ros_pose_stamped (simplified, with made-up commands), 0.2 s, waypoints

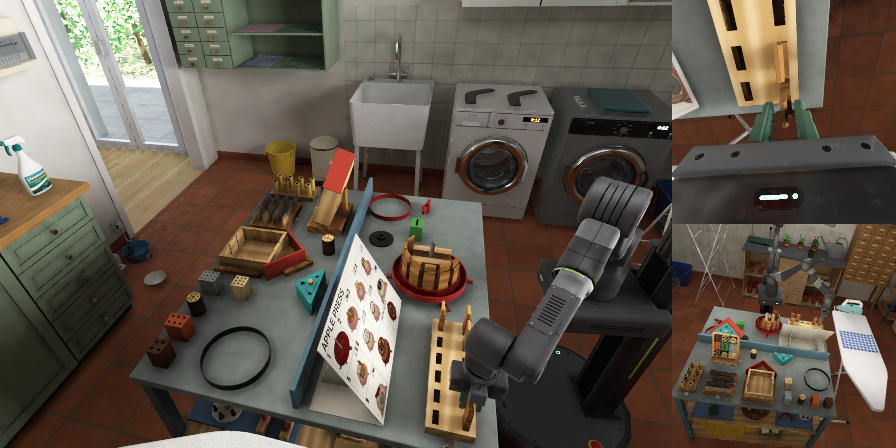R 507 464 121, -1 -1 -100, -99 14 1, 26. Base. Camera 720 960 979, 12 -80 -59, -99 -12 -4
pose: {position: {x: 0.5066, y: 0.4644, z: 0.1209}, orientation: {x: 0.656, y: -0.755, z: 0.000, w: 0.005}}
gripper: {position: 0.0257}
base: {forward: 0.0000, left: 0.0000, turn_left: 0.000}

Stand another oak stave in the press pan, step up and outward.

pose: {position: {x: 0.5064, y: 0.4646, z: 0.1209}, orientation: {x: 0.656, y: -0.755, z: 0.000, w: 0.004}}
gripper: {position: 0.0000}
base: {forward: 0.0002, left: 0.0007, turn_left: 0.000}
